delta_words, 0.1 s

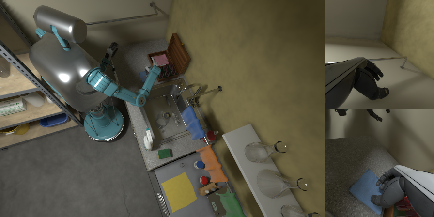R 50 1215 855, 3 100 -1, -37 2 93, 29, tips 15 25 124, 21 69 125, 4 69 126. L -234 1087 1023, 47 11 88, -6 99 -9, 34, tips 15 -22 124, 21 -71 126, 4 -71 126. Base. Camera 1278, 14 91 40, 99 -15 0

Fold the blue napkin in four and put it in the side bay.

R right 4 down 19 near 9 tipaway 4 tipleft 3 close 1t500501500i500500500m500499500 L right 0 close 1t500500500i500500500m500501500 B500500500
